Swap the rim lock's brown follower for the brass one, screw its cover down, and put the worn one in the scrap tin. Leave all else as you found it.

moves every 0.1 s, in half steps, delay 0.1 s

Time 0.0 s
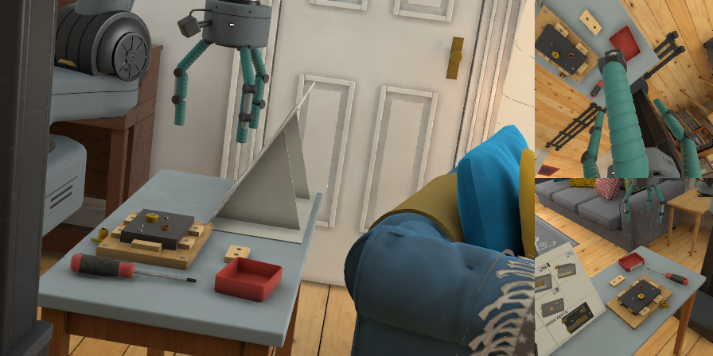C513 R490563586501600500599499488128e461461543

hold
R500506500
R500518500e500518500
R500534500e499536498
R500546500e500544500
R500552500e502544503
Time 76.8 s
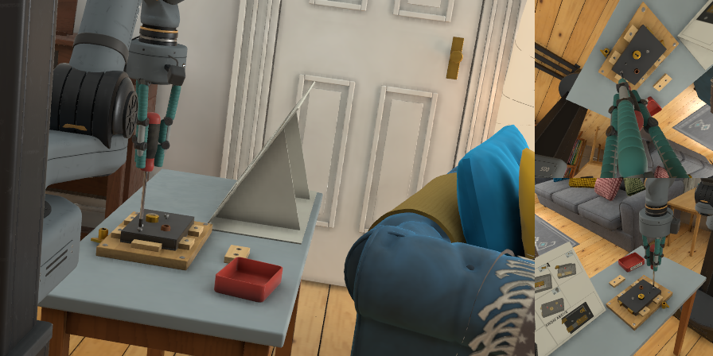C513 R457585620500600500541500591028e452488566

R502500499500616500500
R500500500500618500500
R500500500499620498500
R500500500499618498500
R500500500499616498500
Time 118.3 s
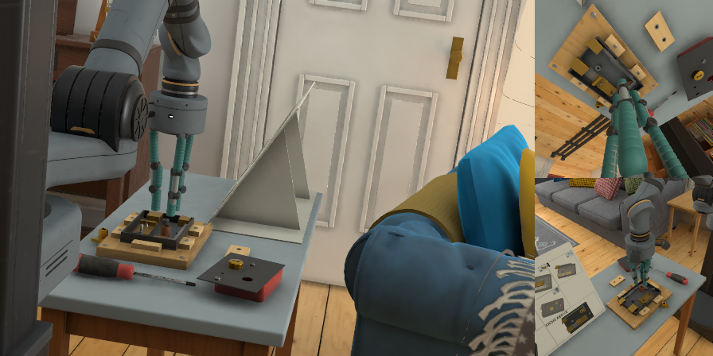C513 R467607627500600500599500487027e460500578

R500548500
R500536500500500500473
R500518500
R500506500
hold
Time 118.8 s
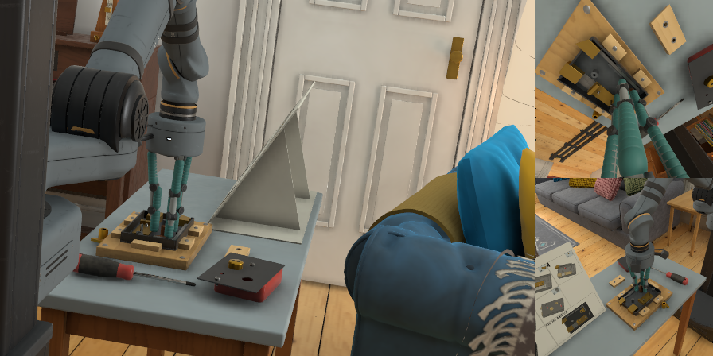C513 R467617627500600500599500487022e461506582

hold
hold
hold
hold
hold
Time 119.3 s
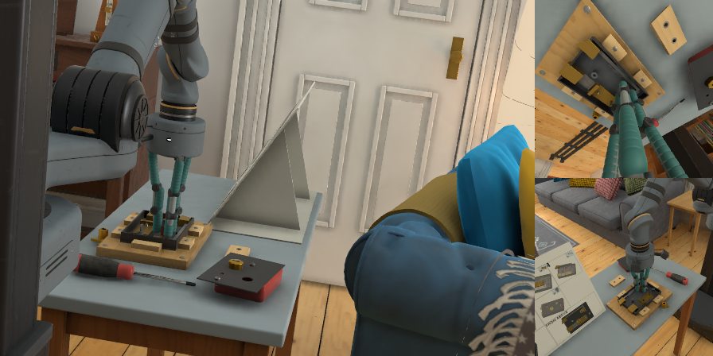C513 R467617627500600500599500487015e461505582

hold
R500476500
R500452500
R501450494
R502462489
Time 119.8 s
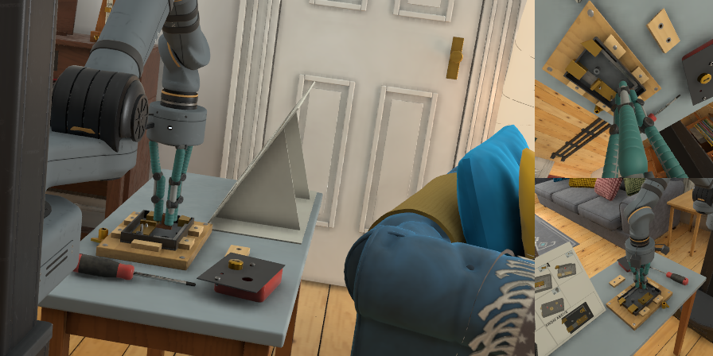C513 R467610627500600500599500487015e460503580

R502480472
R504496451
R507502424e515472448
R507504407
R507504407
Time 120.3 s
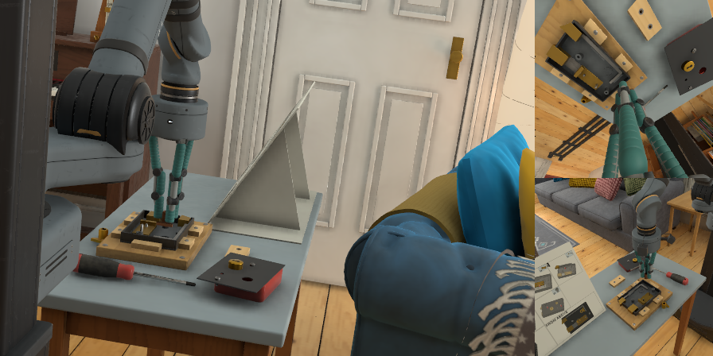C513 R469607613501600500599499487015e462496571

R505508421
R503526442
R502542462
R502552482
R501552494
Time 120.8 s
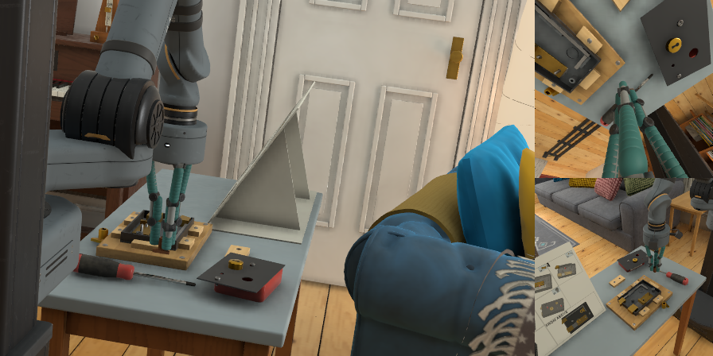C513 R470614597500600500599500487015e464492562

R502540499
R500526500
R500512500
hold
hold
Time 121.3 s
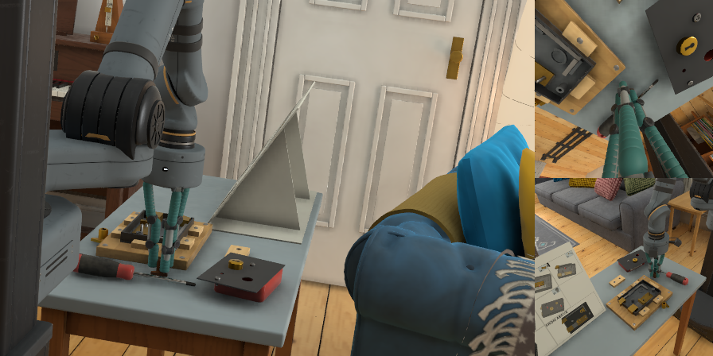C513 R470622596500600500599500487015e466497568

R500500500500500500512
hold
hold
hold
hold
hold
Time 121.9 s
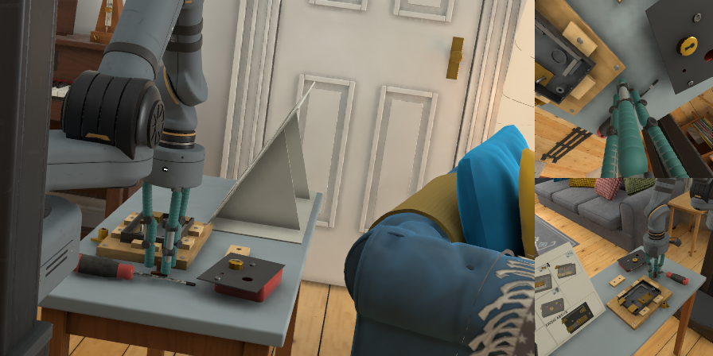C513 R470622596500600500599500487028e466497568

R500476500
R497456502
R490452510500500500503
R478464521
R464480535
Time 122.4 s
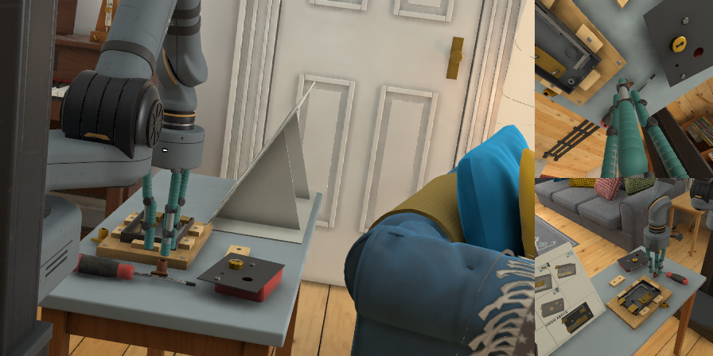C513 R468614598500600500599500487029e464493563

R450494547
R436500562
R425500575
R424502576
R426502572
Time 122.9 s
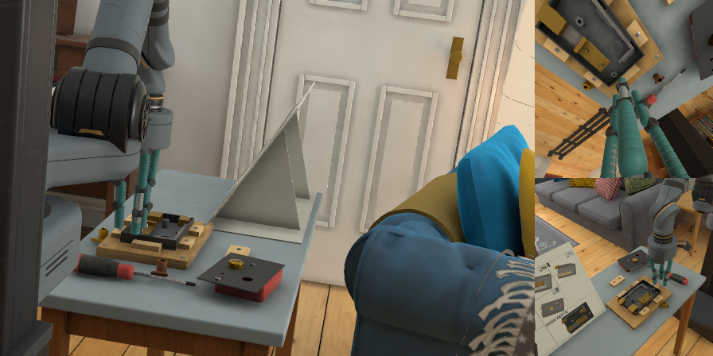C513 R452612614500600499599500487031e454495572

R438500558
R450500547
R464500535
R477500523
R491500511
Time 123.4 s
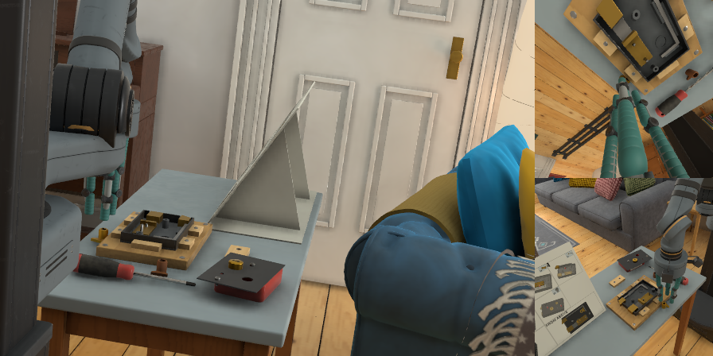C513 R438612627500600499599500487030e443501582

R498500504
hold
hold
hold
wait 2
R500516500
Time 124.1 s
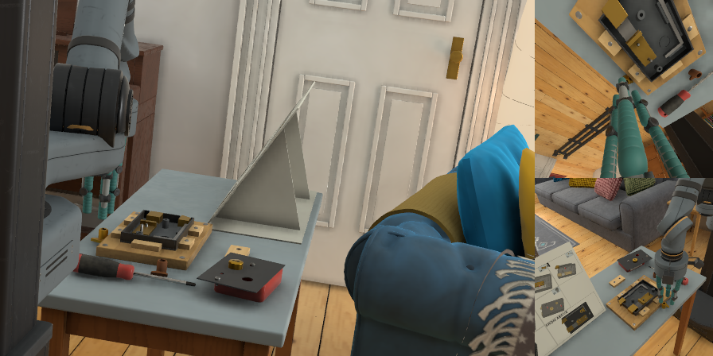C513 R437612628500600500599500487031e442501582

R498532501
R498536501
R500530500
R502524499
R502520499500500500484
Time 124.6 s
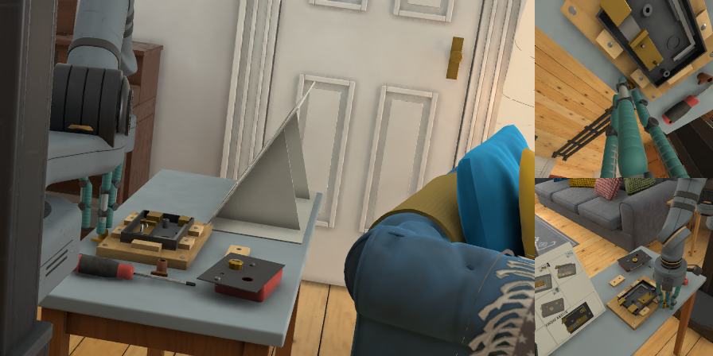C513 R437620628500600500599500487030e442505586

hold
hold
hold
R500500500
hold
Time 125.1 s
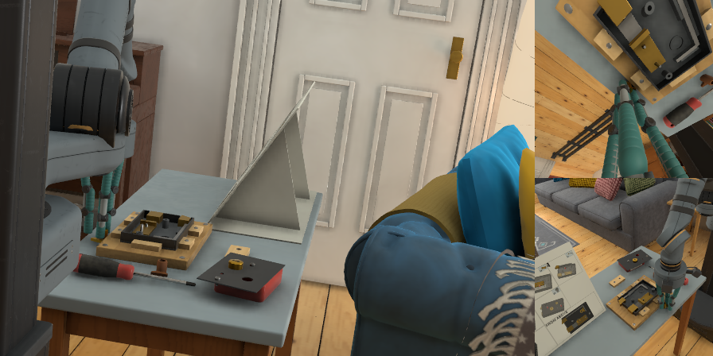C513 R437622628500600500599500487021e442506587

hold
R500500500500500500505
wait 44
R491498501
R484496502
R484498502
R488502501
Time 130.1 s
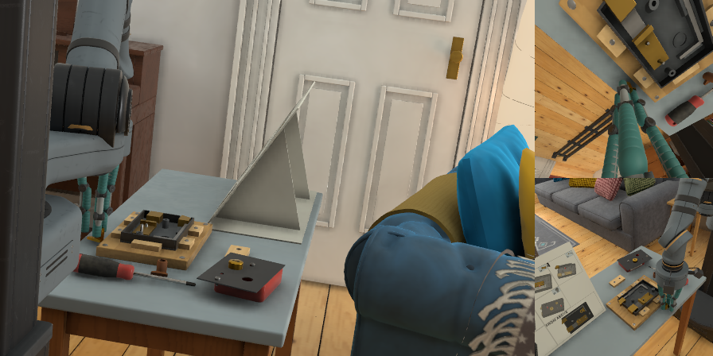C513 R435622628500600500599500487020e441506587

R494504502
hold
hold
hold
R500500500500500500510
R500500500500500500509
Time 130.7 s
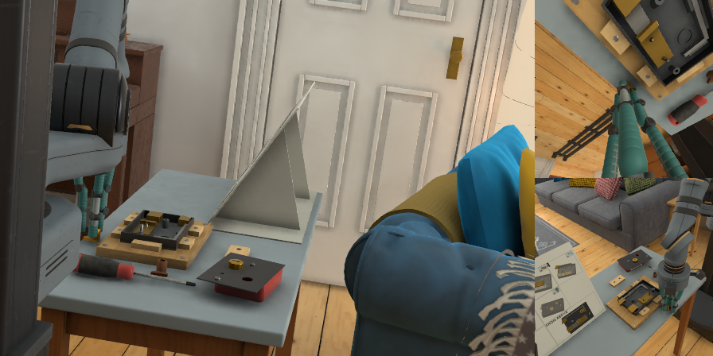C513 R434622629500600500599500487020e440507587

hold
hold
hold
hold
R506500498
R515500497
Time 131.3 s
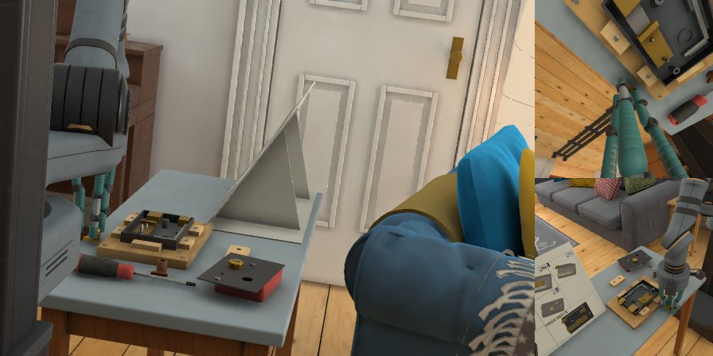C513 R434622629500600500599500487029e440507587

R516500498
R510500500
hold
hold
hold
hold
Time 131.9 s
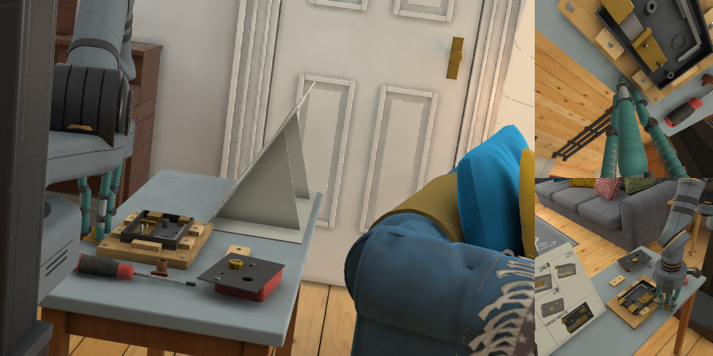C513 R436622628500600500599500487029e441506587

R497502500
R497502500500500500471
R498500501
hold
hold
hold
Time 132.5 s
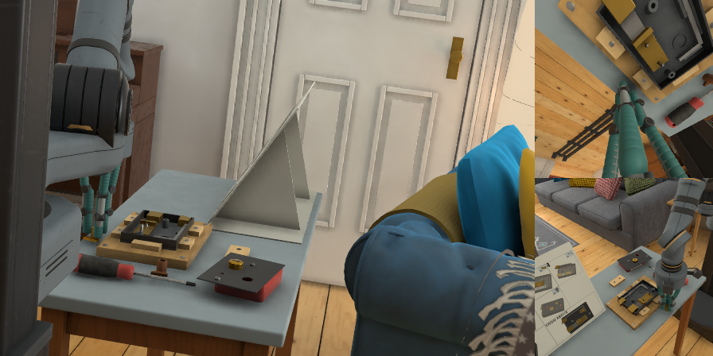C513 R436622628500600500599500487016e441507587

hold
hold
hold
hold
hold
R500470500
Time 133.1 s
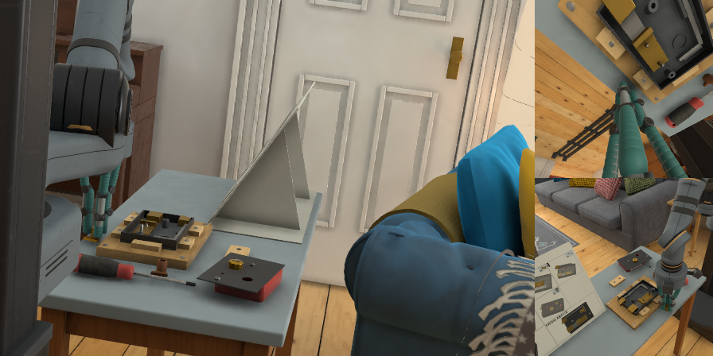C513 R436622628500600500599500487015e441507587

R500440500
R506432498500498500500
R517442500500494500500
R540466498500488500500
R565486495500482500500
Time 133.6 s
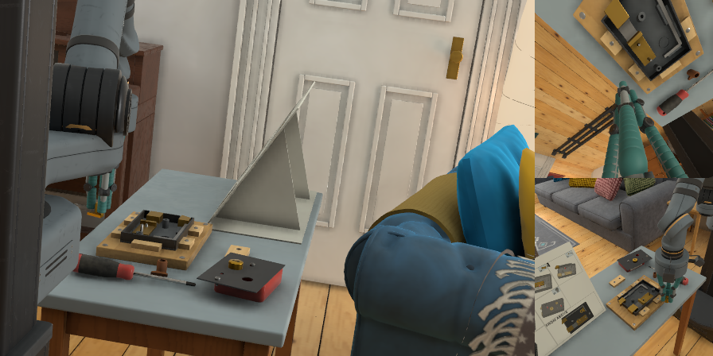C513 R438609628500600500599500489015e442499581

R589500494498476501500
R603502496500472500500
R591504497500474500500
R571504496499480498500
R545510498500486497500
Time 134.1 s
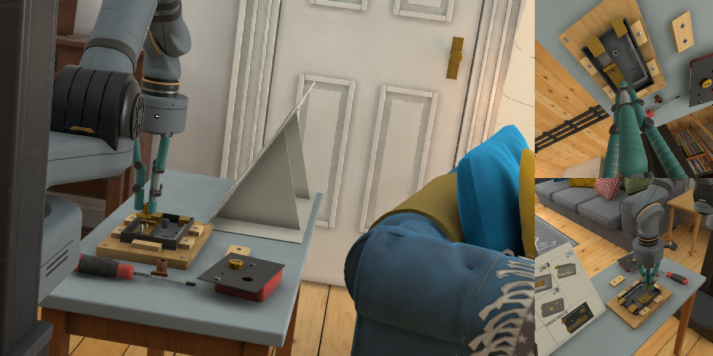C513 R460608627499600500599501511015e456500579

R523516498
R510512500500498500500
hold
hold
hold
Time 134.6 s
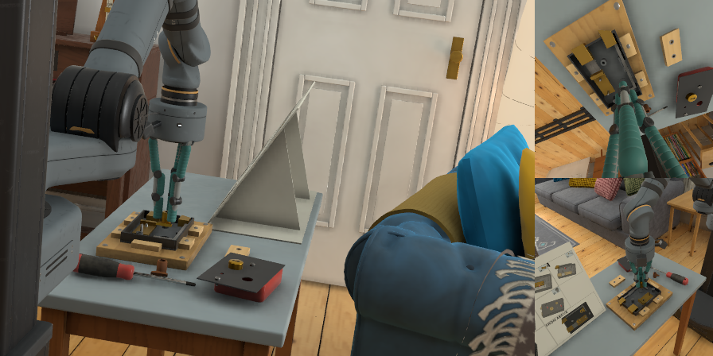C513 R467610627500600500598500518015e460502580

hold
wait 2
R502510499
R502522499500502500500
R502526499
R500522500
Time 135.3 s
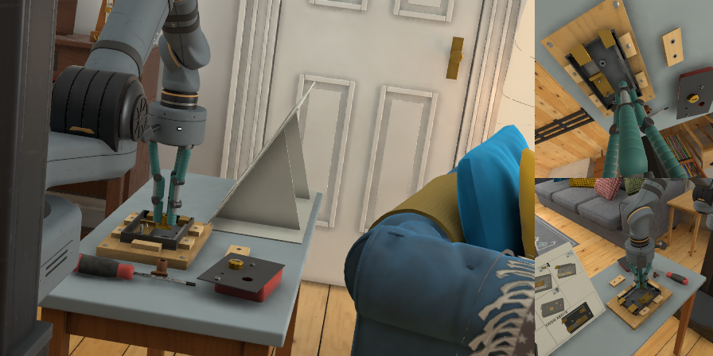C513 R467613627500600500598500517015e460503580

R500518500
R500516500e506512501
R500510500
hold
hold
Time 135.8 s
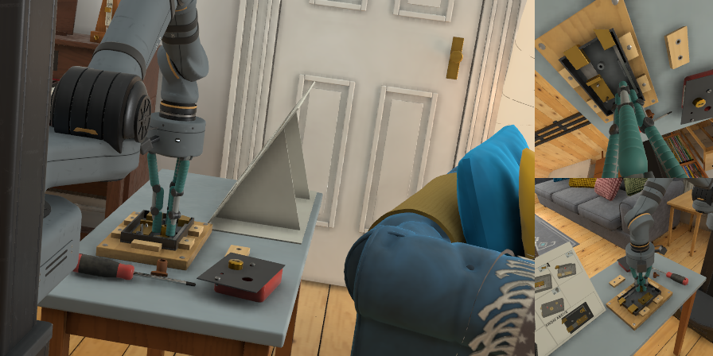C513 R467617627500600500599500517015e461506582

R500506500500500500511
hold
hold
hold
hold
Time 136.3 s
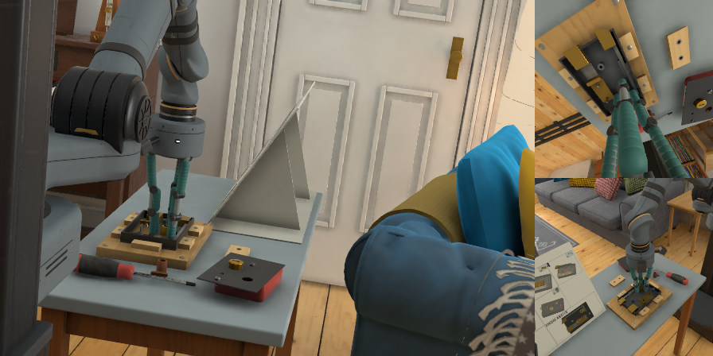C513 R467617627500600500599500517026e461506581

hold
R500478500
R502454499500502500513
R510452490500514500500
R519464479500530500500
R533482467500548500500
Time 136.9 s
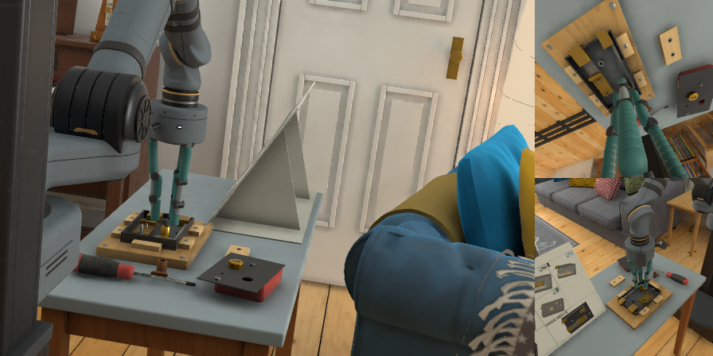C513 R468610626500600500599500513031e461502578

R544494454500564500500
R554498445497576500500
R559498441497582500500
R559500441500584500500
R558500440500586500500
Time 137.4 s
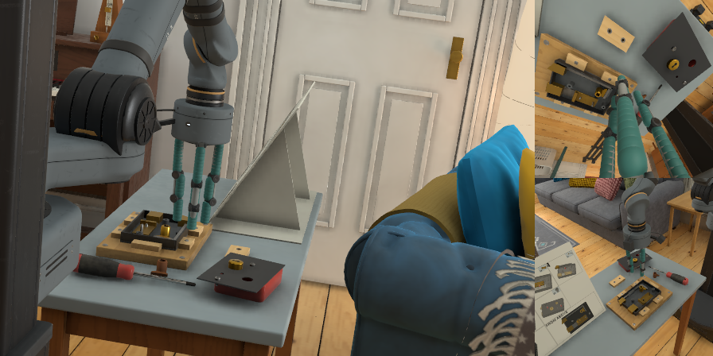C513 R481607613500600500588500453040e468496569

R558498440499584498500
R556498444497580500500
R549498451500570500500
R537500459500558500500
R526500472499542498500
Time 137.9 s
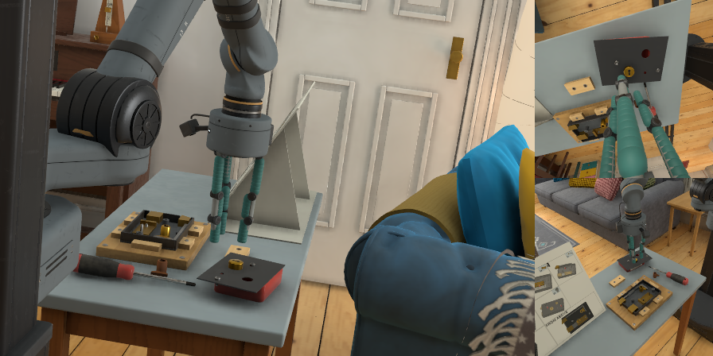C513 R496607598500600501531501405040e477492559

R519500482497526500500
R509500491497512500500
hold
hold
hold
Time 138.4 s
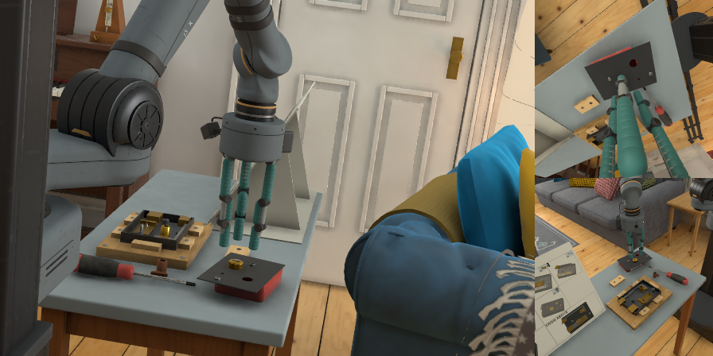C513 R501607593500600500508500400040e479492557

hold
hold
hold
R500526500
R500548500
R501548502
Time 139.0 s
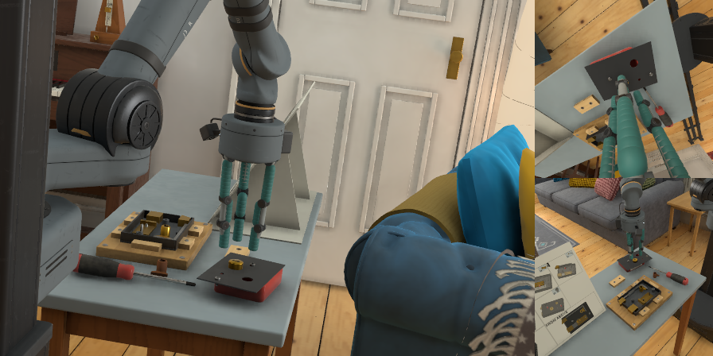C513 R500609593500600500509500400040e480493558

R501534502502498499460
R500516500
R499504498
hold
hold
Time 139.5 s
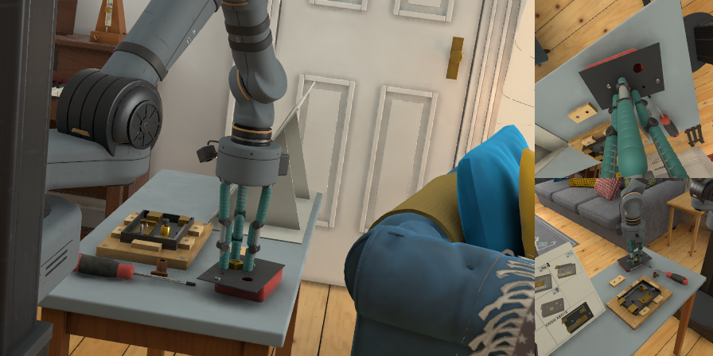C513 R500617594500600500509500400026e482497562

hold
hold
hold
hold
hold
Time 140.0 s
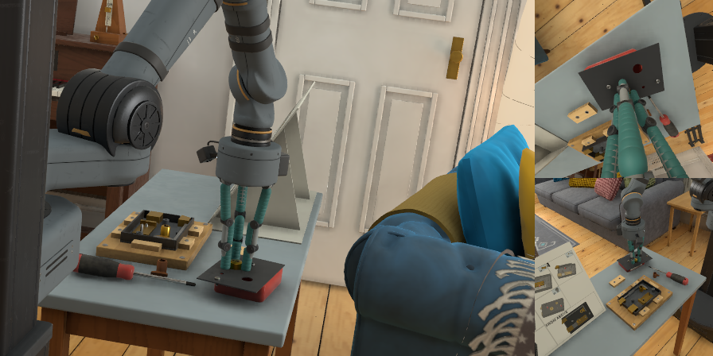C513 R500617593500600500509500400023e482497562

R500474500
R500450503
R493446507
R484454516498498501500
R470472534498496501500
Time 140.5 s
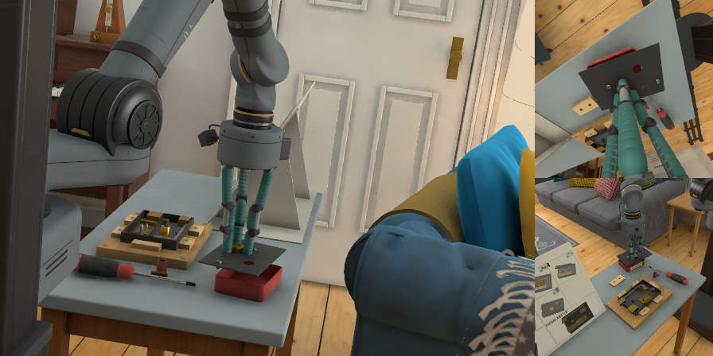C513 R500609594500600500509500400023e479493559

R456490548500494500500
R441500566502492499500
R431500578500490500500
R422500584500488500500
R421502585502488499500
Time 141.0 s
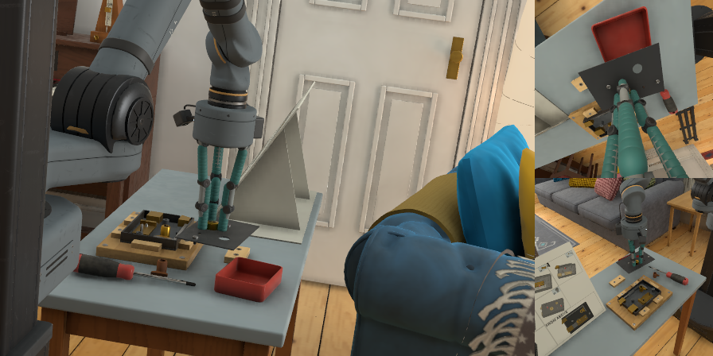C513 R486606609500600500515500401023e470494567

R424500583502490499500
R428500578502490499500e460532548
R436500569503492500500e466530541
R449502556503492500500
R463508541
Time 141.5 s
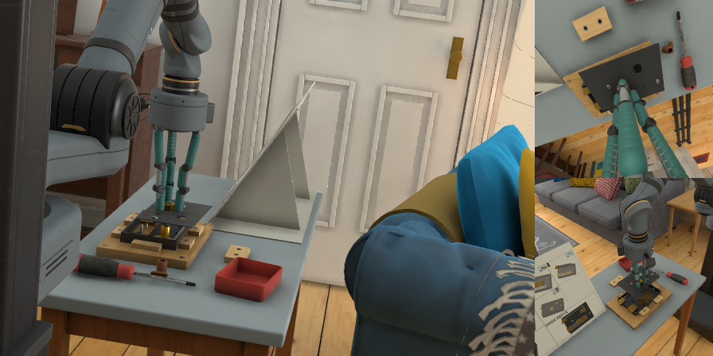C513 R466606631500600499525499403023e457501581

R475516530502496499500
R489520515
R498522504
R500514500
R499504498
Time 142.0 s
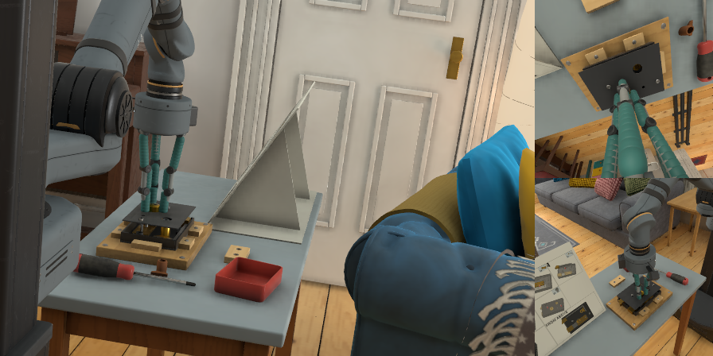C513 R460611638500600500528500404023e454506587

hold
hold
hold
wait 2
R500500500498498501500
R500504500
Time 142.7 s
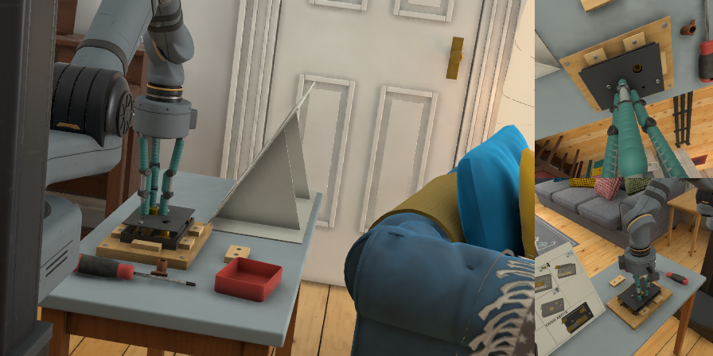C513 R460612637500600500528500404023e454507587

R500506500
R500506500
R500506500
R500508500
R500512500
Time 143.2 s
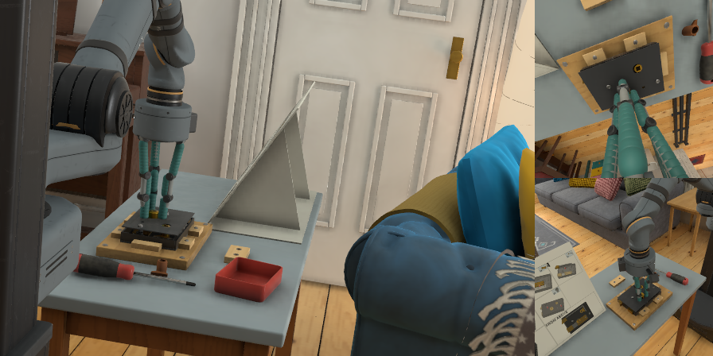C513 R460613637500600500529500404023e454508588

R500512500502500499500
R500506500
hold
hold
R500506500500500500517
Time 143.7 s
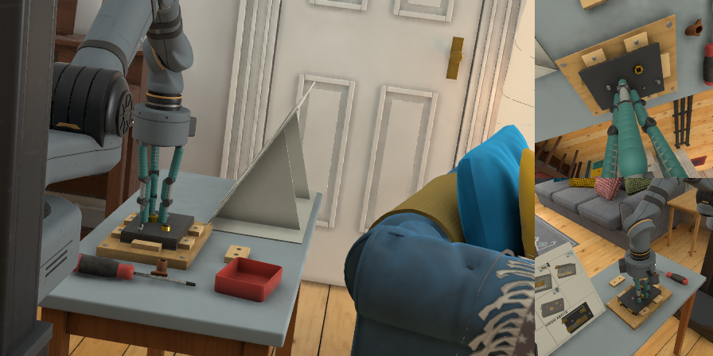C513 R460615637500600500529500404023e454509589

hold
hold
hold
hold
hold
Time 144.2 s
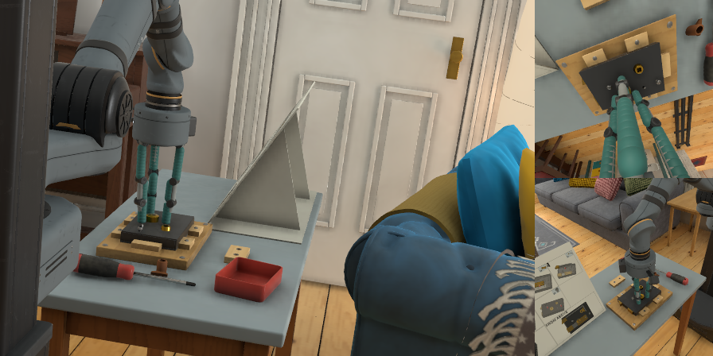C513 R460615638500600501529501404039e454508589

hold
hold
R499478498498498501500
R497452495497496500508
R494444487498484494500
R485456476499468488500
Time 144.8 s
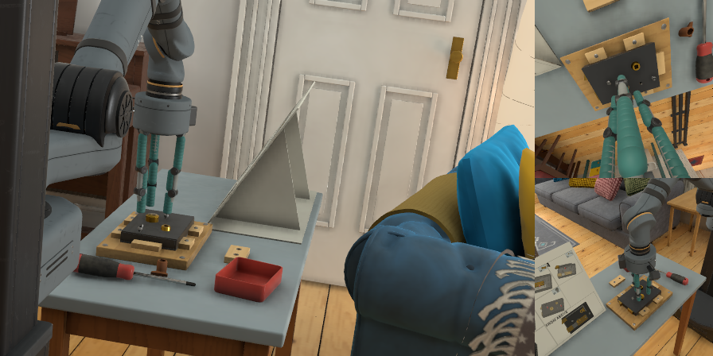C513 R459608637501600500532500405042e453506587

R476478463495452482500
R472498454491440477500
R468508444486430473500
R465508437482422471500
R461508434475418468500
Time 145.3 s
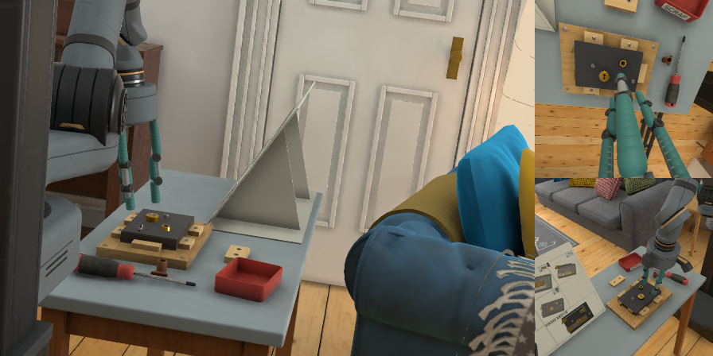C513 R452605625521598499574483435048e443497580

R459508436471420469500
R462508439466424470500
R462508436461424469500
R462506436456428470500
R461506437452430470500
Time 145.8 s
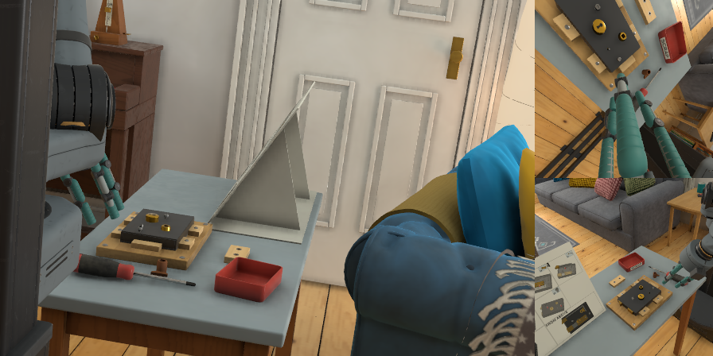C513 R442608607550587499586451511048e422495577

R462506436448434471500
R462506439448438471500
R466504445451450476500
R474504457458462478500
R481504469468474486500
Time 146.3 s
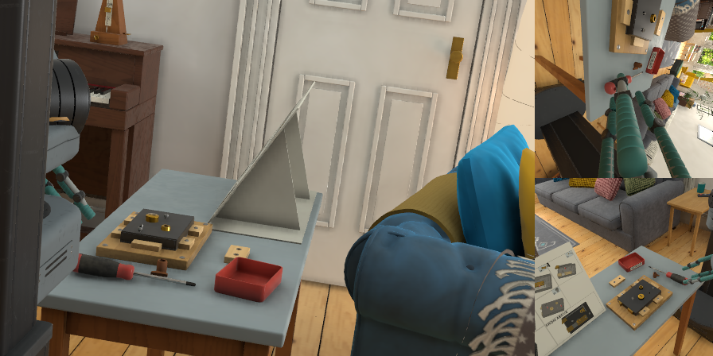C513 R432609591572569497547453575048e396502577

R488502479479484491500
R496500491489492495500
hold
R500500500
hold
hold
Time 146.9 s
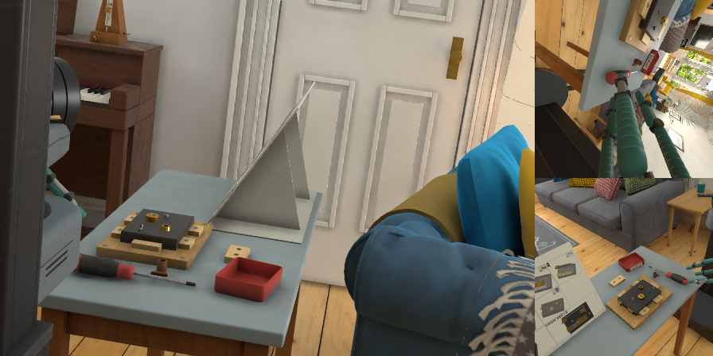C513 R429609588577564497535462585048e387506577

hold
hold
R516522498
R533544499
R540548498
R537540496
